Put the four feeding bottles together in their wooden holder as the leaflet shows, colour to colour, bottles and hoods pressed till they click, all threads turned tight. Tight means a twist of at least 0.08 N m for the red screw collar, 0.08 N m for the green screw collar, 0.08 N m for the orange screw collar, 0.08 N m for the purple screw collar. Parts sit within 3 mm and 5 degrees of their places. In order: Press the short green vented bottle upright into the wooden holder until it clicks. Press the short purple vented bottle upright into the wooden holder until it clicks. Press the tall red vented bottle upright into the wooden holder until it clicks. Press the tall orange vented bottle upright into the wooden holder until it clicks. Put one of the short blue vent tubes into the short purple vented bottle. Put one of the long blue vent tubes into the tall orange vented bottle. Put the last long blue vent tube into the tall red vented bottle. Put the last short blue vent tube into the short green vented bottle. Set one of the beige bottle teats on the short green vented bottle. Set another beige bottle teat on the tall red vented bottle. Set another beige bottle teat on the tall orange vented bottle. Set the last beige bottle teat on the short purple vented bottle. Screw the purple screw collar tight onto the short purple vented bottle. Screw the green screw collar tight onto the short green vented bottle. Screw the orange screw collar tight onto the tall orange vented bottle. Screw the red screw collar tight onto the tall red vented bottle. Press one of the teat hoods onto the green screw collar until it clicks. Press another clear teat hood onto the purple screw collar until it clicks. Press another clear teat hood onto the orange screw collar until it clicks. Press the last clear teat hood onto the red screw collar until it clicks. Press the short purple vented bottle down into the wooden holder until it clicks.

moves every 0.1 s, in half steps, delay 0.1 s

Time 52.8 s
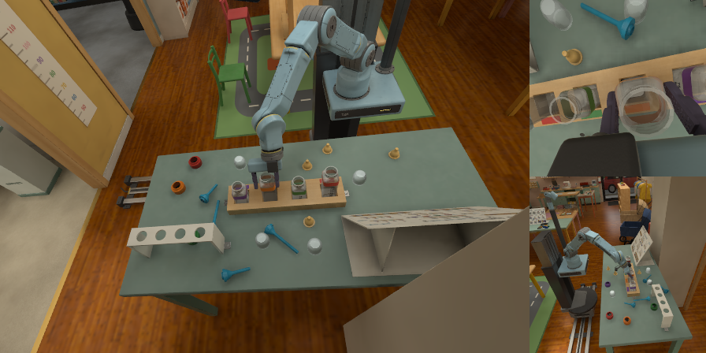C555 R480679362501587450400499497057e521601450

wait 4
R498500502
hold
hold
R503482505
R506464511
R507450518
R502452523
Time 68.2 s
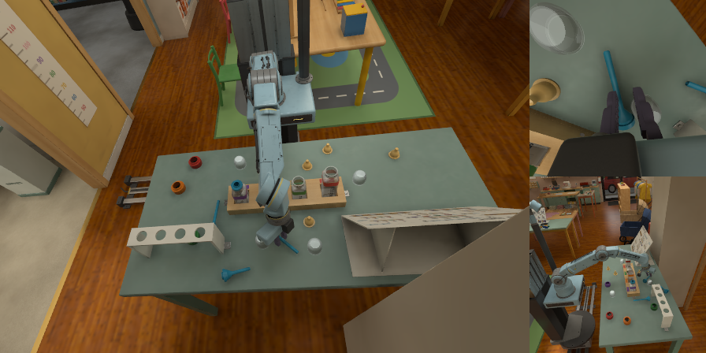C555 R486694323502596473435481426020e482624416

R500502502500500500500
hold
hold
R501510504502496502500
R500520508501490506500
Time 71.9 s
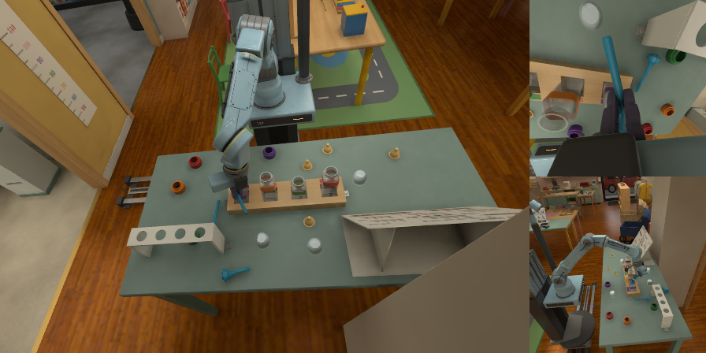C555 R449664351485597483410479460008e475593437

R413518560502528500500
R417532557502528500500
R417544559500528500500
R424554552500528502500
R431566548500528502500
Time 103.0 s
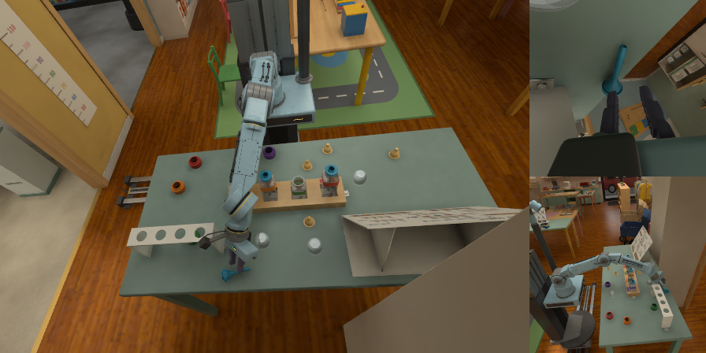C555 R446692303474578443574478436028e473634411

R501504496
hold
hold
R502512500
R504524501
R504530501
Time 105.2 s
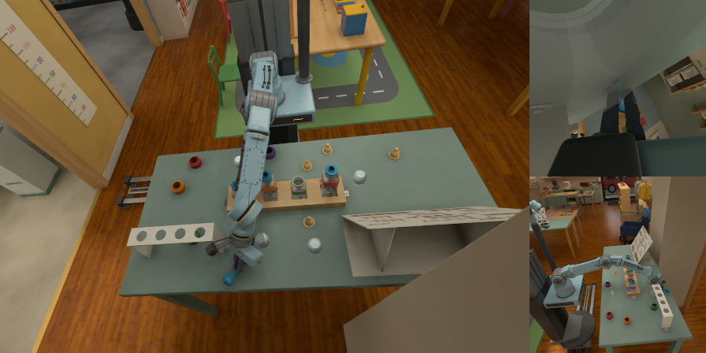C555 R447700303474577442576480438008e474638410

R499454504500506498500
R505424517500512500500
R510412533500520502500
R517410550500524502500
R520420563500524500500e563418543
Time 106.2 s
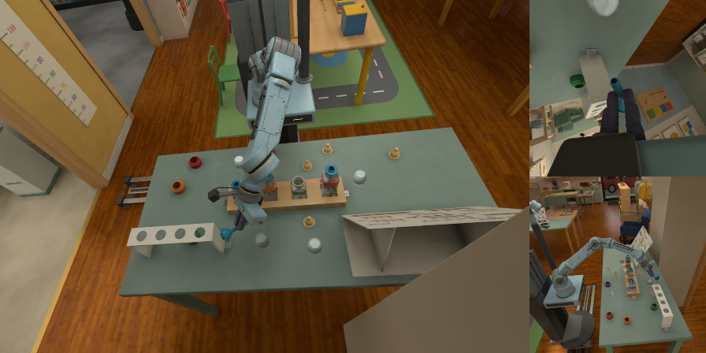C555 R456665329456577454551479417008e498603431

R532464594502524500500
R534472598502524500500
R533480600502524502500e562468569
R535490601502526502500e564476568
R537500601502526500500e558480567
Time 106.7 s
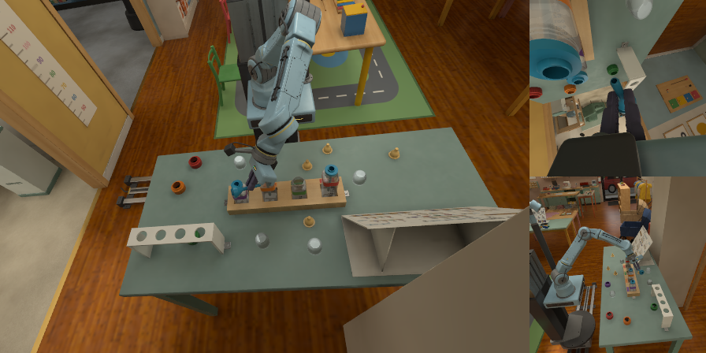C555 R463657352448577463534479408008e511593447

R535514601502524500500
R534528596502524500500
R534546588500524500500
R531562582500524502500
R522578563502524502500e555538509
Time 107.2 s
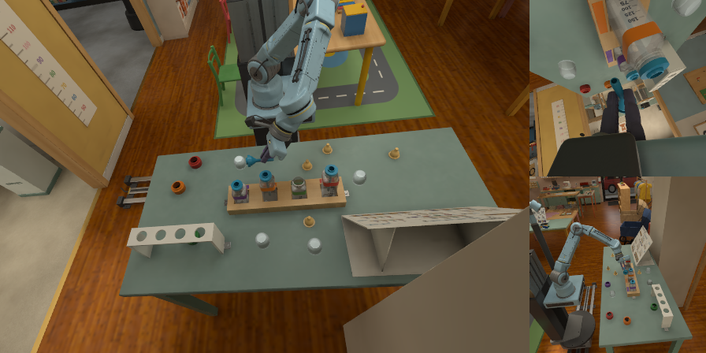C555 R474664381440577477510479403008e528591464

R517592550502524500500e553552488
R512598533500524500500e546560472
R506598520500522500500e536562462
R502582509500518500500e524554462
R500560502500514500500e514542470
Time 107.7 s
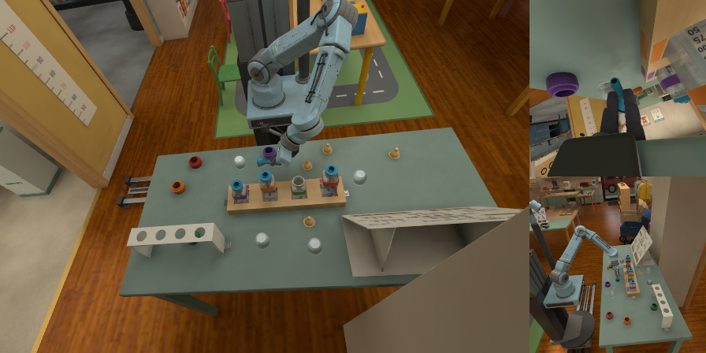C555 R477689391436576491489480403008e539607457

R500530500e505522483
R500510500e501506496
hold
hold
hold
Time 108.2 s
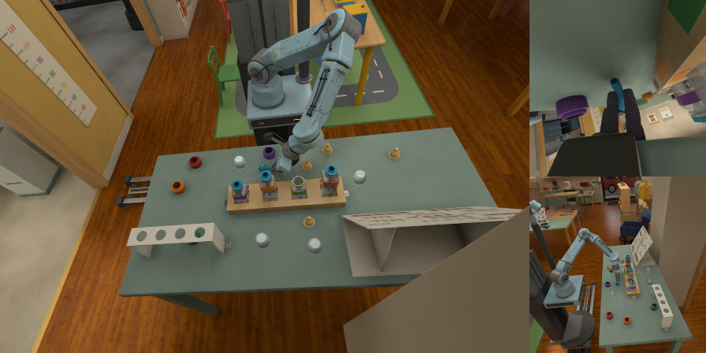C555 R477695391436577494484480403008e540610455

hold
R500504502
R500508502500498500500
R500512502
R500516502
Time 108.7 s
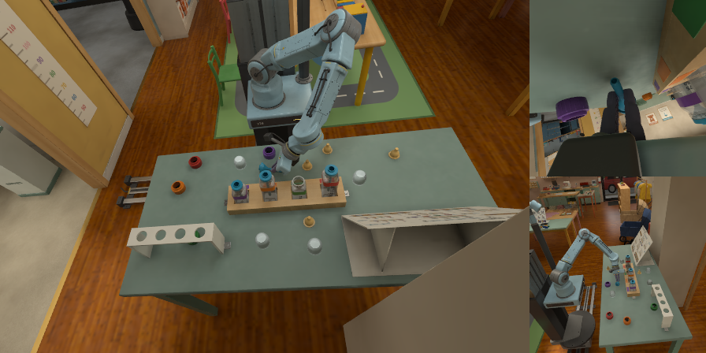C555 R477697391436577493485480403008e540611455

R500516500
R500512498
R500508500
hold
R500500500
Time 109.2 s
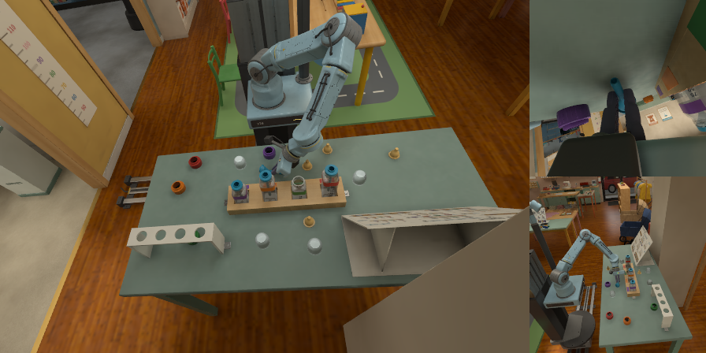C555 R477699392436577493486480403008e541612454

hold
R500500500500500500511
hold
hold
hold
hold
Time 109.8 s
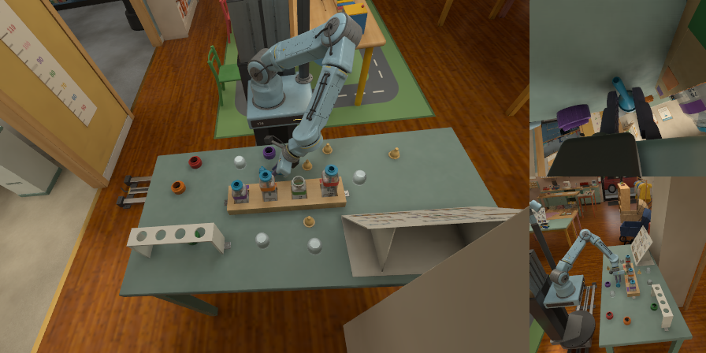C555 R477699391436577493485480403019e541612454

hold
hold
hold
R505490503495506495500
R509482506488516487500
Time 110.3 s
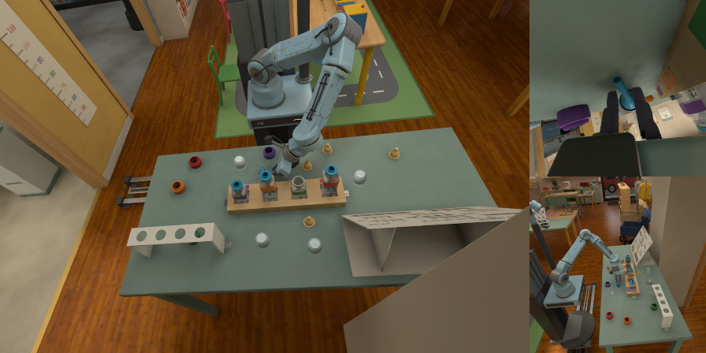C555 R478699392437577493483478404019e540611454

R507480505480528480500
R502484500473538472500
R496484497470546468500e462462499
R495486495472550466500
R493488495476548467500
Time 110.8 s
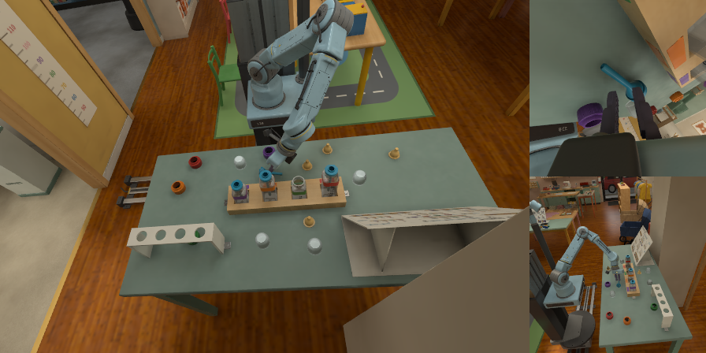C555 R478694392454589493448467421019e533603455

R489488494478550467528
R489490496482552468500
R491492494484554466500
R489492494486552467500
R487492493490552466500e458484486
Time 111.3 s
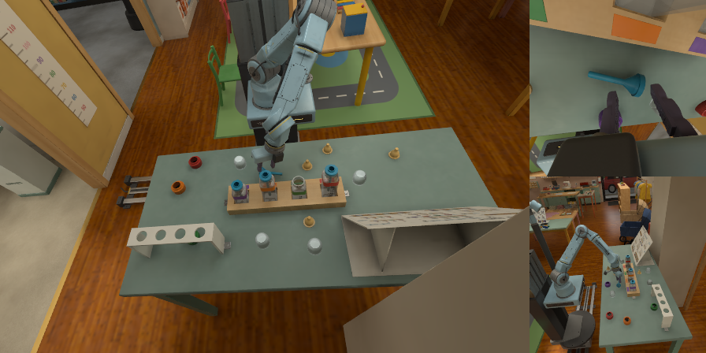C555 R476692390480598492410479463047e520594453

R489492496494554466500
R487492493496556467500
R487492493501554465500
R487494493503554466500
R487494495507554467500
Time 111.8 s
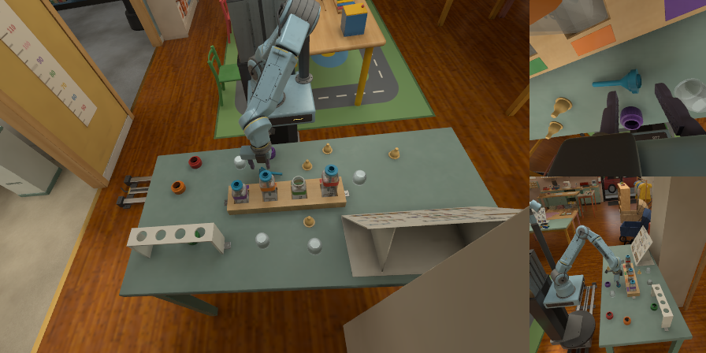C555 R472689389511599491403513520047e506591447

R489494496509552465500
R485494493513552466500e465510471
R485494493517552467500e469516469
R487496495519550467500
R487496495521548467500
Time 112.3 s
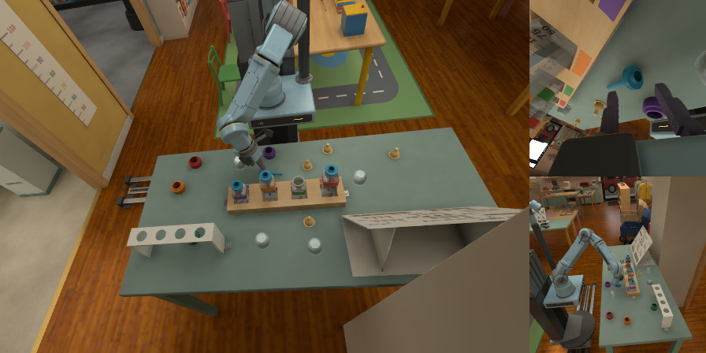C555 R468688387538592492433533566047e496594439

R485494493525550466500
R485496493527548467500
R485496495529546465500
R484498497533544466500
R485498495535540466500
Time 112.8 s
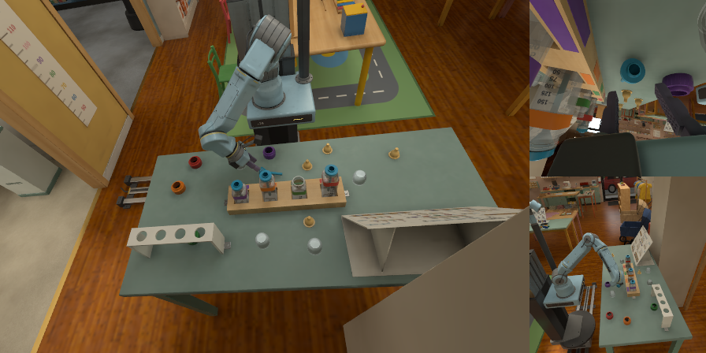C555 R464687386562578492481524595047e484599432

R487500495535536468500e461530470
R489502496532530474500
R493502496524522482500
R496500497512512490500
R498502500
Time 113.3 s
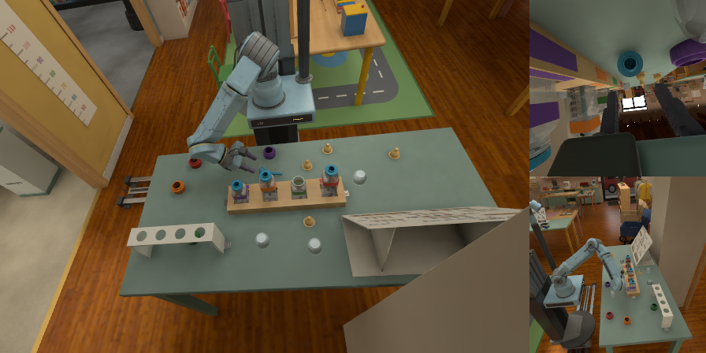C555 R461687385575566493509500600047e477605426

hold
hold
R514526501498498500500
R524552501
R525552499
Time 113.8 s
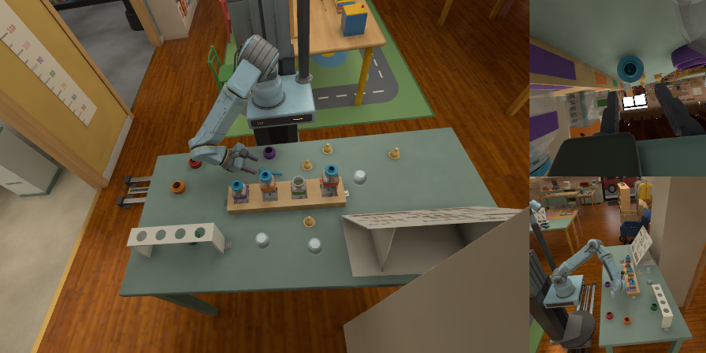C555 R464693385575565494508501600047e478608424

R518536502
R511522504
R505514505
hold
hold
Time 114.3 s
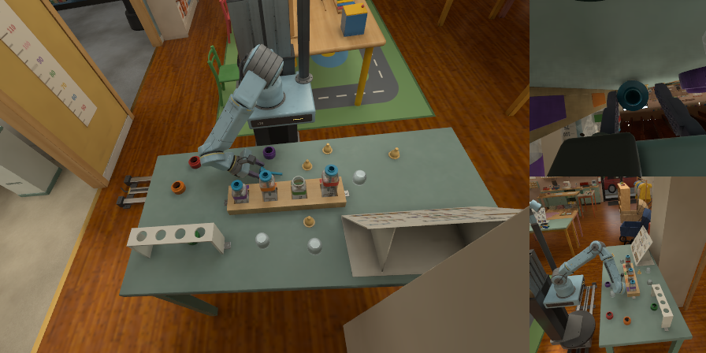C555 R467699385575565493508501600047e480611422

R500500500500500500487
hold
hold
hold
R500500500500500500495
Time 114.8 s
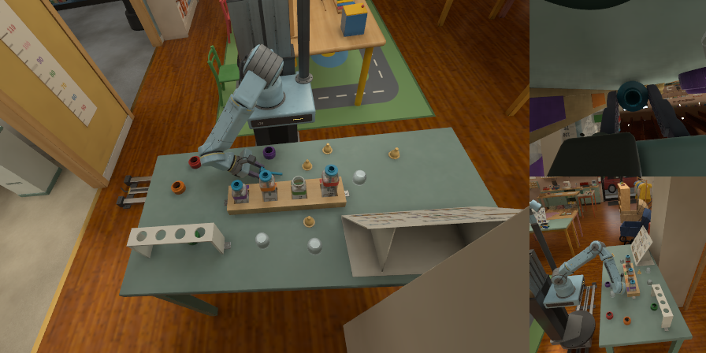C555 R467699385575565494508501600037e480611422

hold
hold
hold
R500480500498496502500
R502460500493490505500
R506448499483478515500e523462529
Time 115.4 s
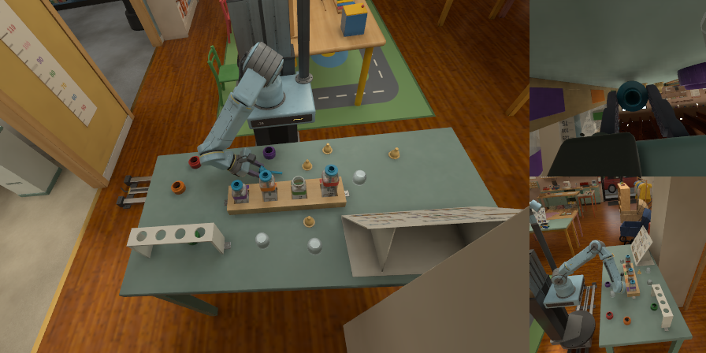C555 R467696385575566494506502600037e480610423

R511446494473464523500
R518444491468458526500
R520444490466458526500
R525446487466458528500
R528448483466456528500
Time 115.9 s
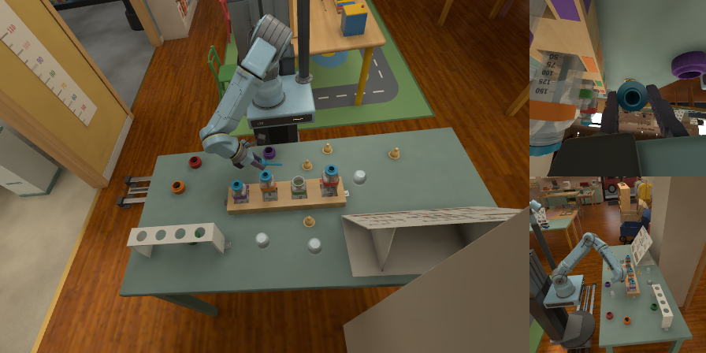C555 R472679383558582497463529589037e489595436

R530452481468458526500
R533452480468458526500
R536452481466458528500e538472546
R537454479466458528500
R539454477466458528500
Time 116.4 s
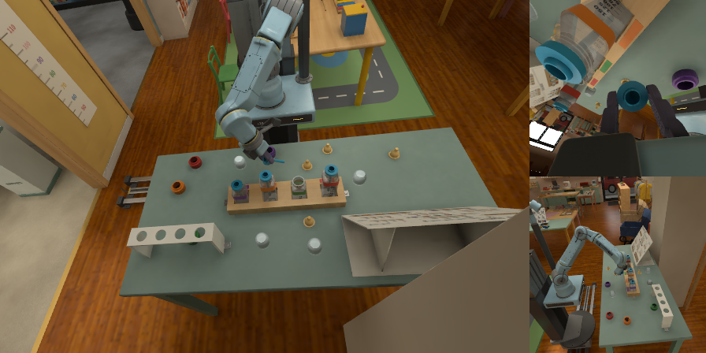C555 R480667378539592491427537558037e497588446

R539456477468458526500
R540458475468458526500
R544460474466458528500
R546464474466458526500
R549468471466458526500
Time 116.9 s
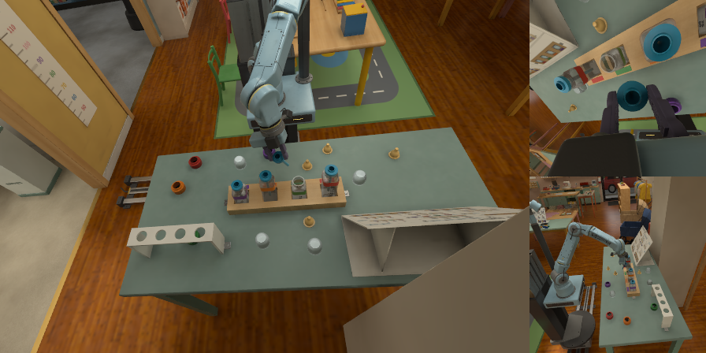C555 R491655371522594473404526512037e503582458

R551478469466458526500e522496525
R552488472468460526500
R539504479475468522500
R523514486481476515500
R510512492489488506500
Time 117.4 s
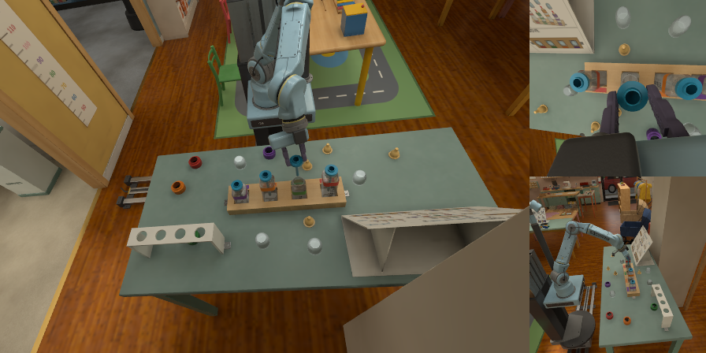C555 R504652364514588454404501472037e508580464

hold
hold
R500500502
R500504502
R500524500
R500546500
